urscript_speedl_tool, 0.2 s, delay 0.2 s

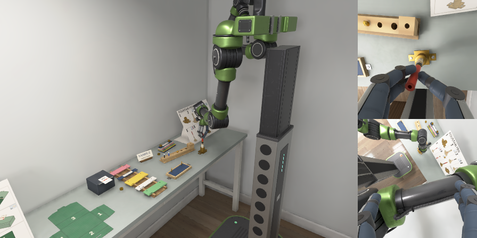R 400 94 1716, -12 99 0, -39 -5 92, 126, tips 0 -75 146, 12 74 147, -12 74 147. L 158 774 1710, -12 99 -11, 75 16 65, 2, tips 0 9 145, 12 -10 147, -12 -10 146. Base. Camera 1723, -1 35 94, 100 3 0

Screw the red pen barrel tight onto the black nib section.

speedl(in_tool([0.000, 0.000, 0.000, 0.00, 0.00, 0.00]), a=5) # right
rq_move(0) # right
set_thumb([0.000, 0.000, 0.000]) # right
set_index([0.000, 0.000, 0.000]) # right
set_middle([0.000, 0.000, 0.000]) # right
speedl(in_tool([-0.010, -0.001, 0.000, 0.01, 0.31, 1.99]), a=5) # left
rq_move(255) # left
set_thumb([0.000, 0.000, 0.000]) # left
set_index([0.000, 0.000, 0.000]) # left
set_middle([0.000, 0.000, 0.000]) # left
set_base([0.000, 0.000, 0.00])
